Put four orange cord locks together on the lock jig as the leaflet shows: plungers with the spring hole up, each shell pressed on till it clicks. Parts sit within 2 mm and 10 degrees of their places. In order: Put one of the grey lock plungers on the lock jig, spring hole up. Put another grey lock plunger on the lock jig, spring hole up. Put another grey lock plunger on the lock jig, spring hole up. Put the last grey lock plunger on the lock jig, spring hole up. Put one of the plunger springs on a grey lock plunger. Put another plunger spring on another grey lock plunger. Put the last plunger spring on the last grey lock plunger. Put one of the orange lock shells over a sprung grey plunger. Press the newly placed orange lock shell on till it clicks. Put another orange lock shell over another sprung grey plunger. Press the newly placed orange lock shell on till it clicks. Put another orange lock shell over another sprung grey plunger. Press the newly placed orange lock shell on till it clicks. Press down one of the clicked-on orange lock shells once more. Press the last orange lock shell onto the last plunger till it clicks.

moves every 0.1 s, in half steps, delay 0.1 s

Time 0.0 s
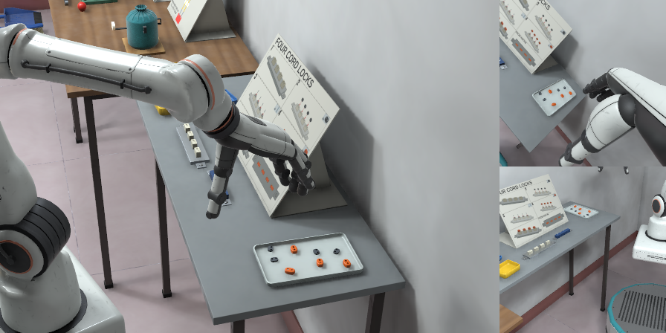C533 R500696536500600500582500557136t521485675i530648677m506649678r482650673l460647646e376633541

hold
Ri499500500m500498500
Ri497500500m500473498r500485502l500497502
Ri494500500m501437479r501441491l502469509
Ri493500499m502424446r502417458l509424494
Rm503447440r503432425l510415454
Rm502479459r502470436l506448436
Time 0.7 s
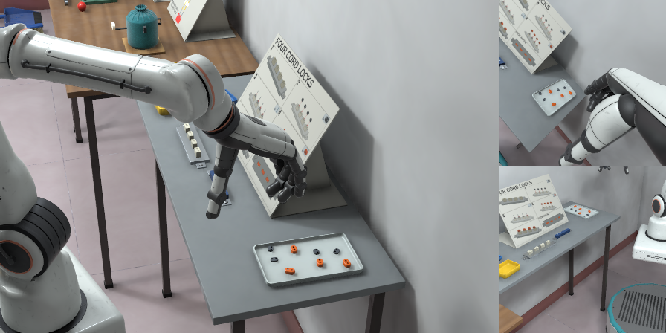C533 R500696536500600500583500556103t521484675i523645677m507572638r484571645l467585649e376633541

Rl501487452
Rm500498491r501500492l500501482
R500500500m500500493r501500497l501500497
Rl501500497 B500505500
Rl501500497 B499519500
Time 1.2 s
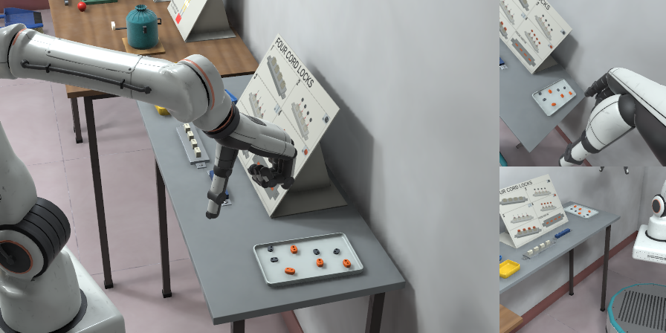C533 R500696536500600500582500557097t521484675i522643678m509562606r486557595l470554589e376633542

B498534500
Rl501501498 B498544500
B498543500
Rl500501499 B498533500
B499516500
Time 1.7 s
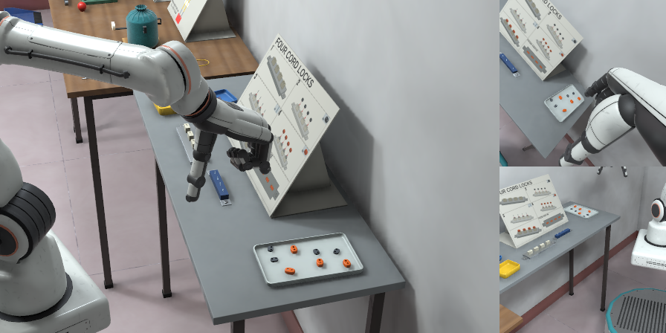C533 R488696552501600500582500557097t521484675i522643678m509562605r486557594l470555585e364633557

hold
hold
hold
hold
hold
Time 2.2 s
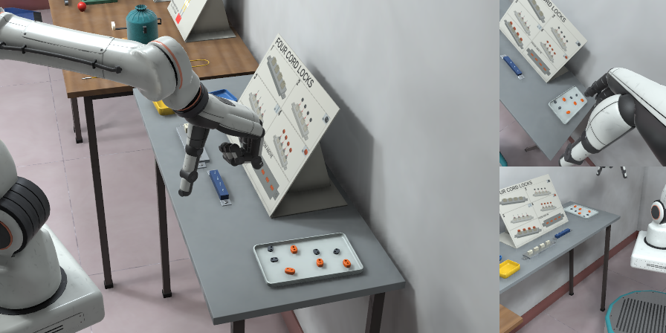C533 R487696553500600500582500557097t521484675i522643678m509562605r486557594l470555585e363633558

hold
R511500507500502500500t500501500i499500500
R527500518500504500500t500507501i500495500
R551500533500506500500t500512501i500490500
R571504548500512500500t500515501i500489500
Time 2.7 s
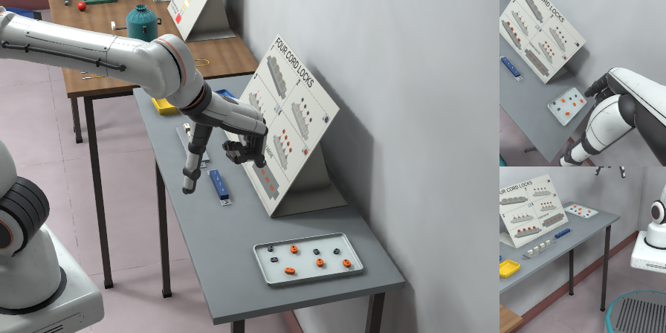C533 R491696556500600500584500555090t522489676i521639679m509562605r486557594l470555585e367632556

R587514559500518500500t500513500i500490499
R591532563499520498500t500513500i500489500
R569568549501522496500t500513500i500489500
R540602531503524495500t500513500i500487500
R515622512503524495500t500511500i500488495
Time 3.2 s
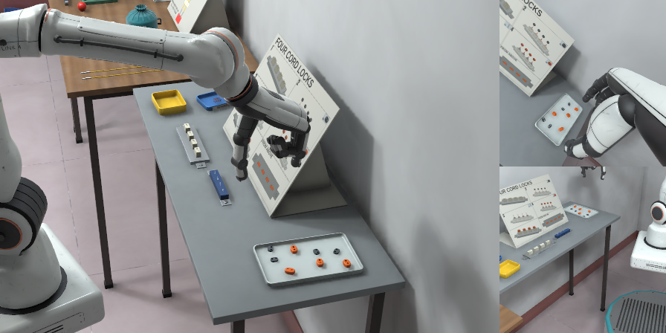C533 R512707570498600499592502539058t522512677i521620678m509562605r486557594l470555585e383630552

R503626503501522496500t500509496i500488487
R497614499501518496500t500509489i502488480
R496600499501514496500t501509483i502490485
R496568499499510496500t500505487i502490492
R497540499499506498500t500504491i501491498
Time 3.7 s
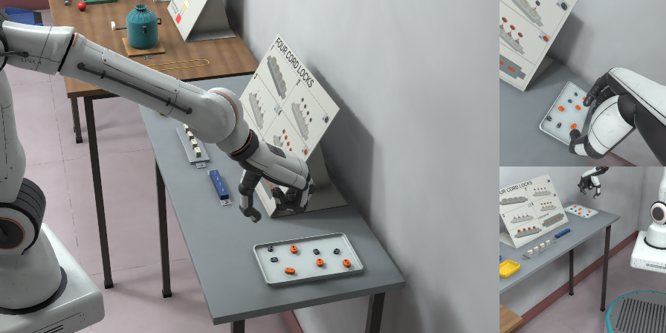C533 R513737571499600500597501523031t523529662i524599657m509562605r486557594l470555585e389630552

R497518499t501508494i501489500
R497506499t502511496i501495500
Rt502509498i501495500
Rt501506500i500496500
Rt500508500i500497500
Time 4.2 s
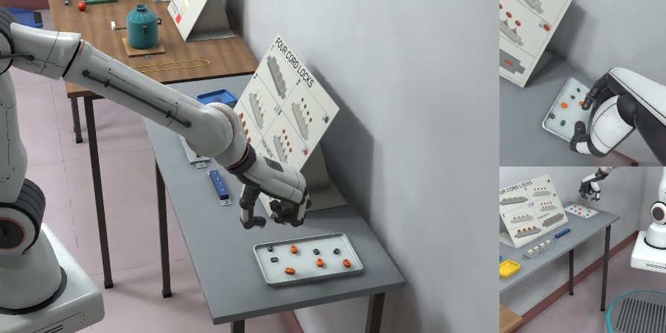C533 R513740571500600500598500522013t524540655i525588657m509562605r486557594l470555585e389630552

R499500498t500500499i500497499l500500499
R499510498t500499499i500499499e500510500
R500526500t500503500e500526500
R498542501t500502499i500498499e500540500
R498548501t501507497i501493497m500500497r499501497l501501498e502544499
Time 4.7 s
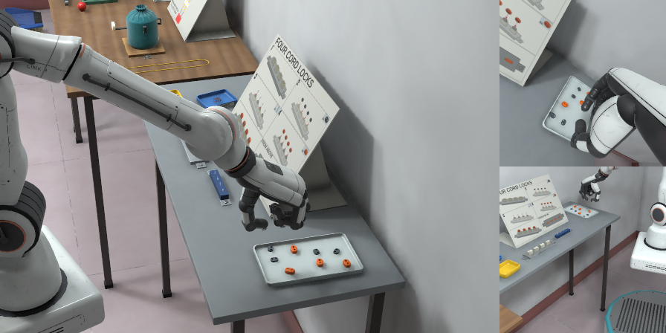C533 R513744571500600500598500522008t524545655i525586656m509562605r486557594l470555584e390635552

R500548500t500501500i500499500m500500501r500501500l501500500e502542499
R500542500t500504499i500498499m500500499r500501499l500500499e500542500
R499530498t499500502i499504502m500500502r500500502l500499502e494542500
R499512498t500500501l500500501
hold
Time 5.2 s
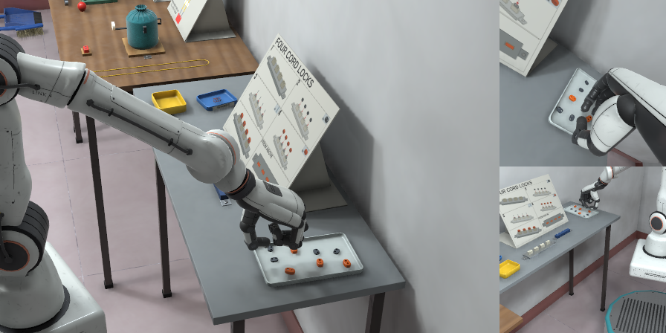C533 R513755571500600500598500522003t524549654i525584656m509561605r486557593l470555584e389646552

hold
hold
R498500501
Rm499495499
Rm499501505
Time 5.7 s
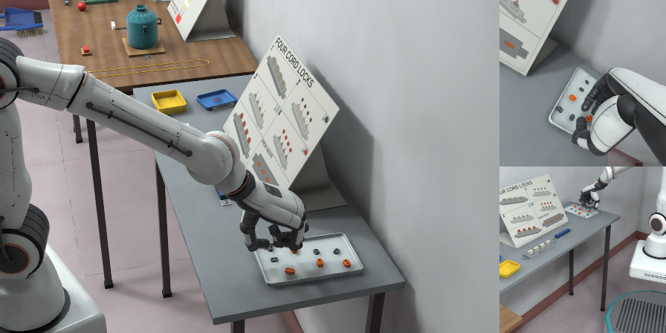C533 R513755571500600500598500522004t524548654i525586657m509560605r486557594l470556585e390645552

Rm499502507
Rm500502507
Rm500502507
Rm500503507
Rm499503507
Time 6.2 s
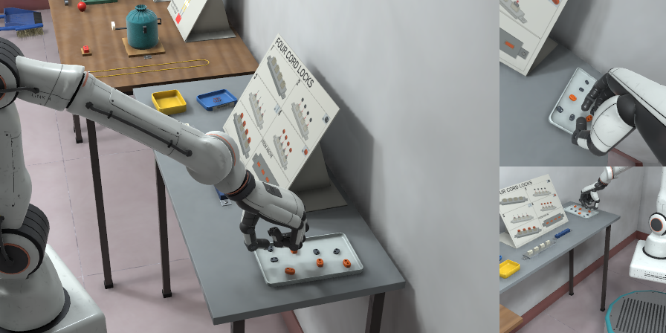C533 R513755571500600500598500522005t524548654i525587657m508562616r486557594l470556585e390645552

Rm499503507
Rm500502505
Rm500501505
Rm500500504
Rm500500504
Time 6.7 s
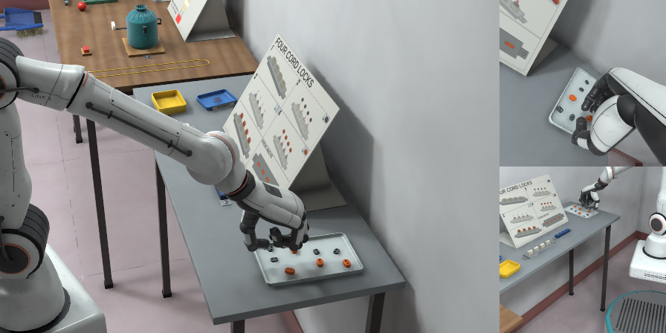C533 R513755571500600500598500522006t524548654i525587657m508563625r486557594l470556585e390645552

Rm500500504
Rm500500504
Rm499500504
Rm499500504
Rm500500504
Rm500500504
Rm500500504
Rm500500504
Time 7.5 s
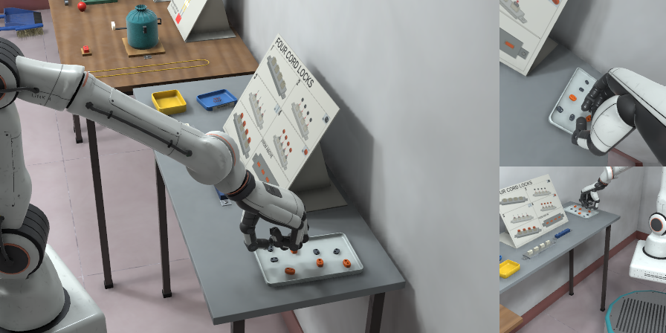C533 R513755571500600500598500522005t524548654i525586657m508563635r486557594l470556585e390645552

Rm500500504
Rm500500504
Rm499501504
Rm499501504
Rm500501504
Rm500501504
Rm500501504
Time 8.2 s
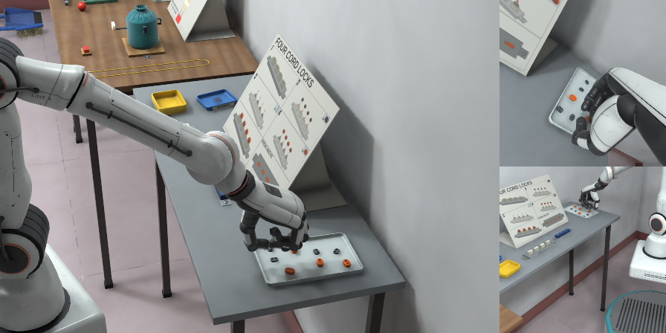C533 R513755571500600500598500522006t524548654i525586657m508563643r486557594l470556585e390645552

Rm500501504
Rm500501504
Rm500501504
Rm500501504
Rm499501504
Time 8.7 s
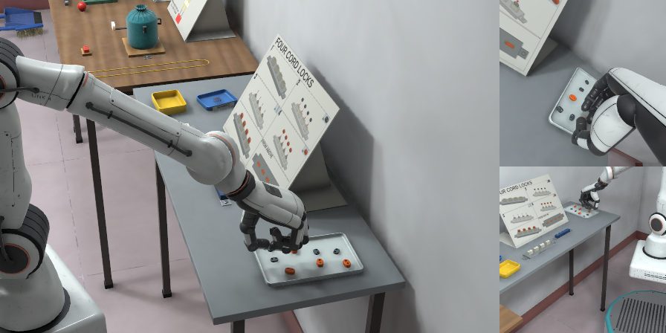C533 R513755571500600500598500522006t524548654i525586657m507564649r486557594l470556585e390645552

Rm500501504
Rm500502504
Rm500501504
Rm500501504
Rm500501504
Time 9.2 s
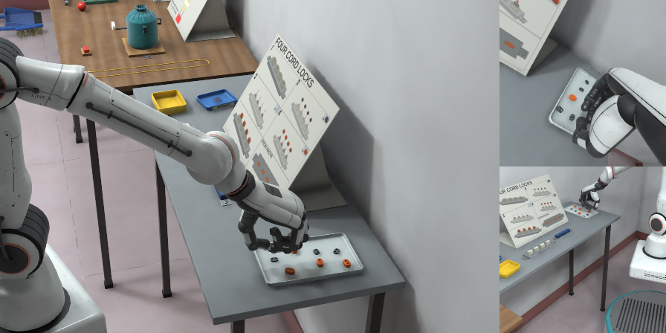C533 R513755571500600500598500522007t524548655i526586657m507566656r486557594l470556585e390645552

Rm500502504
Rm500502504
Rm500502504
Rm500502504
Rm500503504
R498498501m500503504
R497498503m500503504
R494498508m500503504
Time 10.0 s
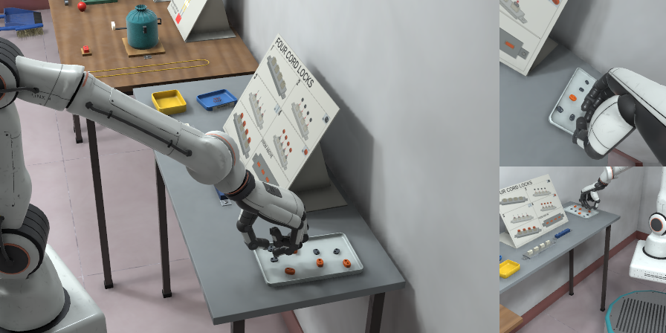C533 R513755571500600500598500522010t524548654i525586657m506571667r486557594l470556585e389645552

R494500513499502498500m500503503
R491502516m500503503
R489502518m500503503
R492504515m500503503
R495508510m500503503
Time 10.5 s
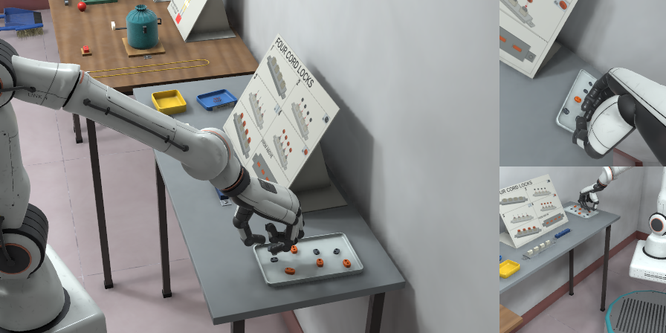C533 R511756575501600500598499521011t524548654i525586657m506575671r486557594l470556585e388645552

R497510505m500503503
R498506501m500503503
Rm500503503
Rm500503503
Rm500503503
hold
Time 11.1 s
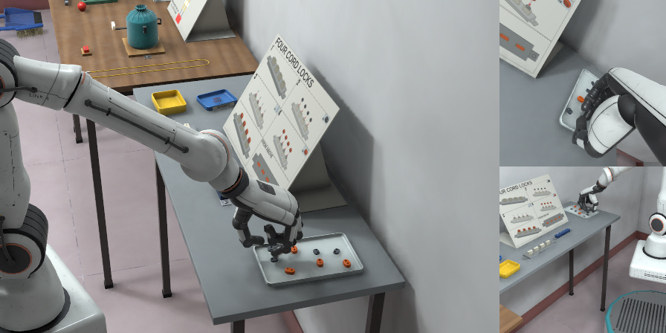C533 R510757576501600500598499521014t524548654i525586657m505580678r486557594l470556585e388645552

hold
R500500500
R498502501
R498504501
hold
R500502500
hold
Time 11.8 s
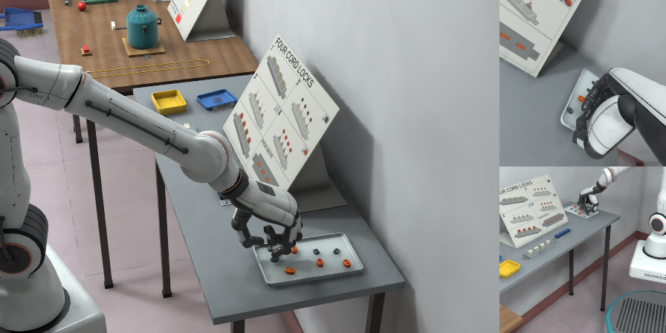C533 R510758576501600500598499521014t525548654i525586657m505580678r486557594l470556585e389645552

R500502500
R500502500
R499502498
R499502498
R500498500m501501501
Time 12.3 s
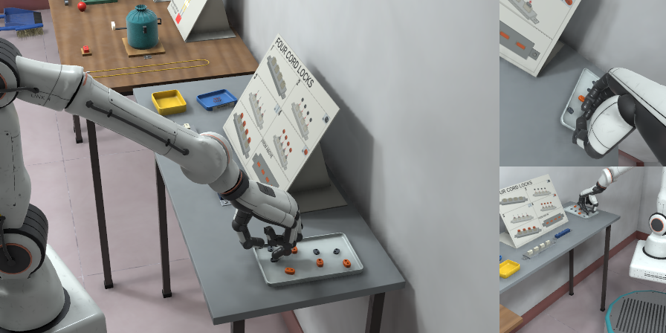C533 R511759576501600500598499521014t524548654i525586657m505580677r486557594l470556585e389645552

R498498501m501502501
Rm502503501
Rm501502500
Rm501501500
hold
Rm500500501
R500500500501502502500m500499500
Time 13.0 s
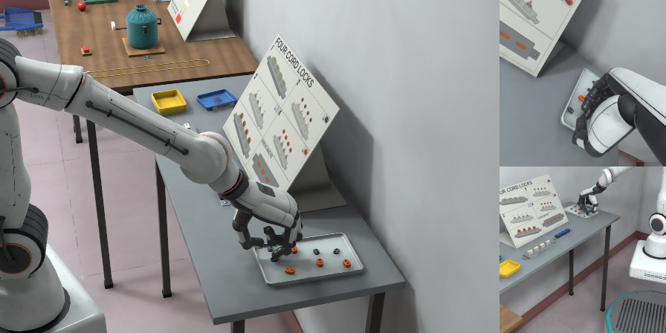C533 R510758576501600500598499521014t525548654i526586657m506581678r486557594l470556585e389645552

R500502500
R504504499
R509502497m500501500
R518502496m500503501
R521500495m501505502
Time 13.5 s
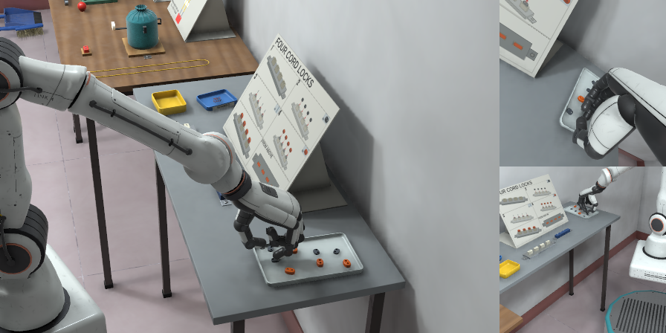C533 R513759576500600500598500520013t524548654i525586657m505579677r486557594l470556585e391645553

R522500497m501507503
R522502497m501508504
R521502495
R518502496
R509502497500500500500
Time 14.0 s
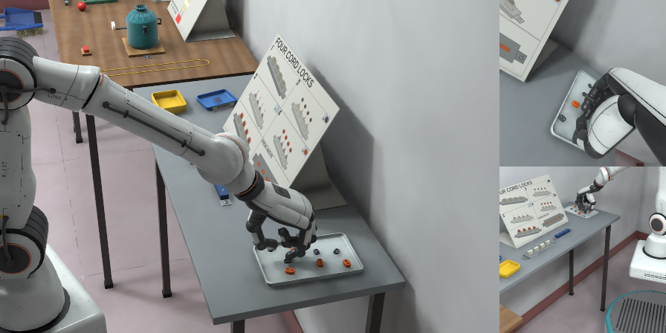C533 R519758575500600500598500520015t524548654i526586657m506581678r486557594l470556585e397646553

R504504499m501506503
R500500500m501505502
R498494501m501504502
R497488499m500503501
R499482498m500499500
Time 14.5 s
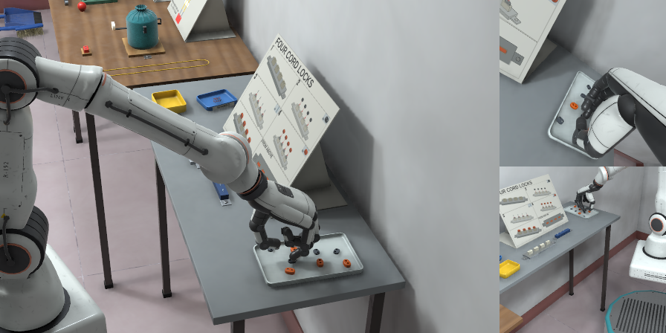C533 R519757575500600500598500520016t524548654i526587657m506584680r486557594l470556585e396646553

R500484500m500498499
R500492500m500498499
Rm500498499
hold
hold
R494498502500496500500
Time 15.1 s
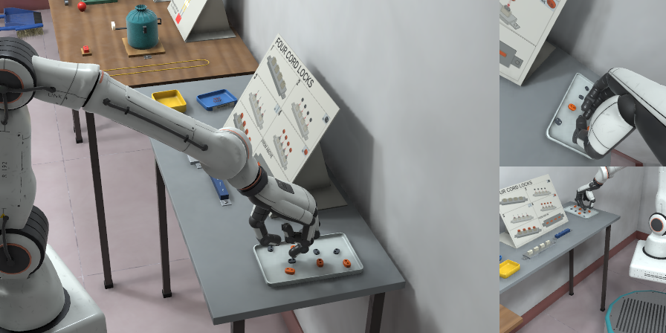C533 R519755575500600500598500520014t524548654i525586657m505581678r486557594l470556585e396646553

R488496508500492500500
R479496513500482500500
R471498520500470500500
R471498520502470499500
R478498516502476499500
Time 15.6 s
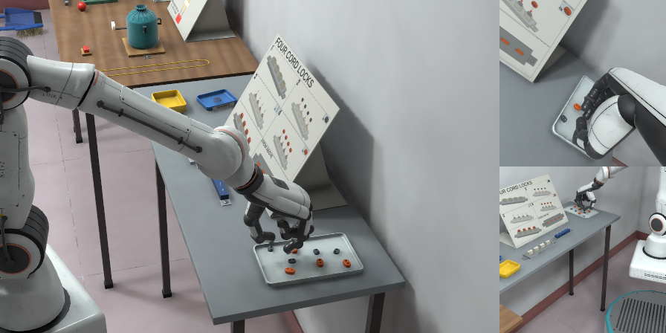C533 R514755578500600499593500536014t524548654i525586657m505581678r486557594l470556585e393645552

R486498509
R493500504503496501500
hold
hold
hold
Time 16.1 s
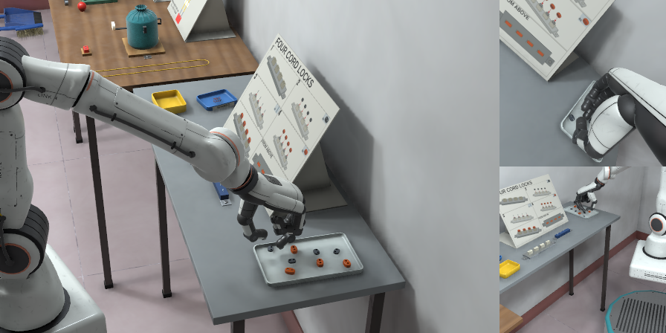C533 R512755580500600500590500544014t524548654i525586657m505581678r486557594l470556585e392645552

hold
hold
R497500499
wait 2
R499498498
hold
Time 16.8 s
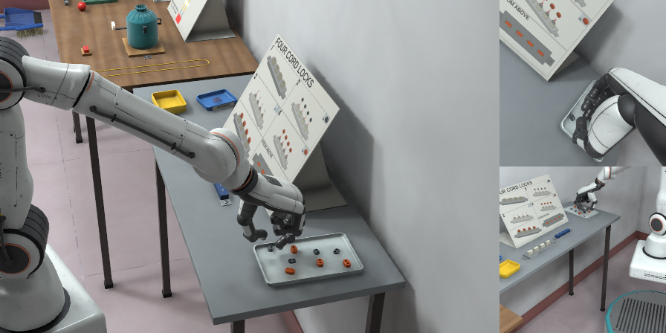C533 R512755580500600500590500543014t525548654i525586657m505581678r486557594l470556585e392645552

R498498501
R495500504
R488500508
R482502515
R480504517
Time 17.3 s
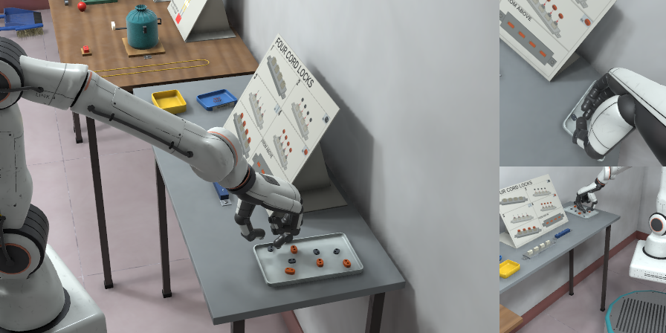C533 R509755582500600500590500543014t524548654i525586657m505581678r486557594l470556585e390645552

R487508511
R493510504
hold
hold
hold
